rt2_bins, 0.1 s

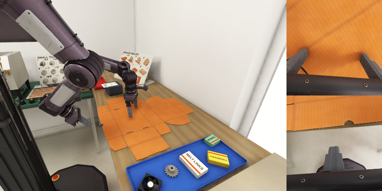R 215 22 3, 64 0 -77, 1 -100 0, 0. L 475 33 21, 7 -5 -100, -59 -80 0, 110. Base. Camera 232 -653 465, 37 82 -43, 91 -41 1

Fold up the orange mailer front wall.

0 126 127 130 128 128 130 255 127 129 125 128 128 128 0 128 128 128
